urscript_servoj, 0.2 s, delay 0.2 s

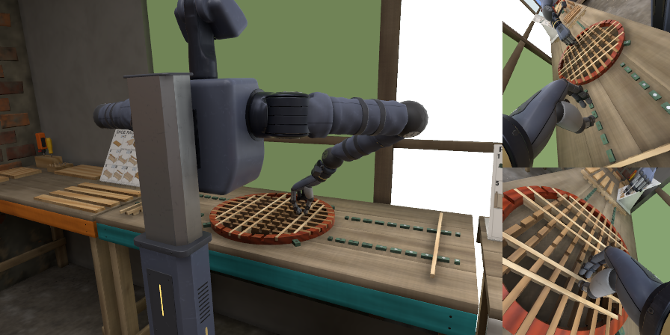R joints 85 47 -116 108 106 -32 -45, 420 -110 819, -2 0 -100, 1 100 0, 10, tips 15 33 124, 24 58 126, 6 59 125, -10 40 63, -21 38 54. L joints 78 77 -90 87 126 -74 -89, 450 400 913, 0 0 -100, 0 100 0, 24, tips 14 -27 124, 24 -66 126, 6 -66 125, -9 -40 66, -22 -39 59. Torso joints 690. Base. Camera -693 -573 1269, 83 50 -23, 50 -86 -4
servoj([1.4770, 0.8240, -2.0283, 1.8846, 1.8494, -0.5635, -0.7923]) # right
rq_move(229) # right
set_thumb([0.015, 0.033, 0.124]) # right
set_index([0.024, 0.058, 0.126]) # right
set_middle([0.006, 0.059, 0.125]) # right
set_ring([-0.010, 0.040, 0.063]) # right
set_little([-0.021, 0.038, 0.054]) # right
servoj([1.3614, 1.3411, -1.5662, 1.5243, 2.1957, -1.2970, -1.5470]) # left
rq_move(191) # left
set_thumb([0.014, -0.027, 0.124]) # left
set_index([0.024, -0.066, 0.126]) # left
set_middle([0.006, -0.066, 0.125]) # left
set_ring([-0.009, -0.040, 0.066]) # left
set_little([-0.022, -0.039, 0.059]) # left
set_torso([0.690])
set_base([0.000, 0.000, 0.0000])

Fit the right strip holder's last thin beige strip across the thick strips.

servoj([1.4850, 0.8771, -2.0174, 1.9091, 1.8492, -0.5829, -0.8366]) # right
rq_move(196) # right
set_thumb([0.015, 0.028, 0.124]) # right
set_index([0.024, 0.066, 0.126]) # right
set_middle([0.006, 0.065, 0.125]) # right
set_ring([-0.010, 0.040, 0.066]) # right
set_little([-0.021, 0.039, 0.059]) # right
set_thumb([0.015, -0.027, 0.124]) # left
set_index([0.024, -0.067, 0.126]) # left
set_little([-0.021, -0.039, 0.059]) # left
set_base([0.000, 0.000, -0.0001])
